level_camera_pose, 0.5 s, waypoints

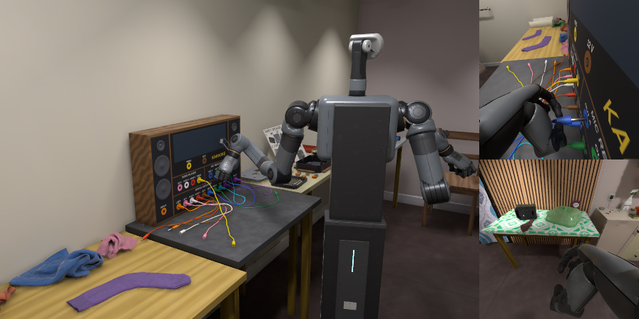R 987 495 1644, 33 84 43, 65 13 -75, 10, tips 17 28 107, 26 65 109, 6 44 75, -13 40 67. L -115 579 1876, -36 88 31, 24 -23 94, 1, tips 17 -32 108, 25 -55 109, 6 -45 64, -14 -43 56. Base. Camera 702, 0 25 97, 100 1 0
R747624661533584543565513425010t500500500i500500500m500500500r500500500 L471645719464588531524477594001t500500500i500500500m500500500r500500500 B500500500

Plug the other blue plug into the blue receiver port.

Rt501500500m500501500r500500501 L470644720463588531525477594000t502494497i500506497r500501500
